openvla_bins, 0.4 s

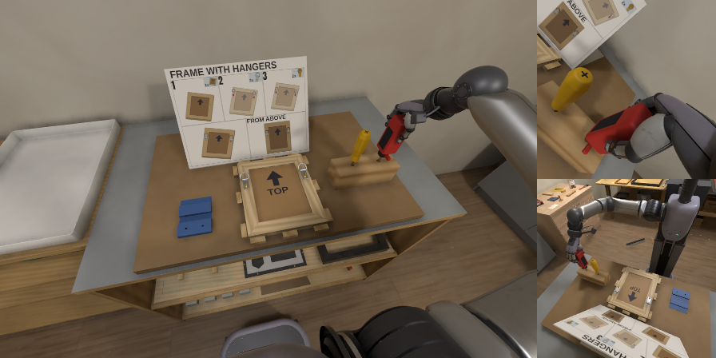R 334 -121 571, 0 62 78, -19 -77 61, 36, tips 13 15 104, 17 63 105, 3 63 105, -11 62 102. Base. Head -12 52. Camera 579, 0 -62 -79

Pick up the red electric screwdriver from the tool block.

128 119 116 128 128 128 66 128 128 128 128 128 128 128 128 128 128 128 128 128 128 128 128 128
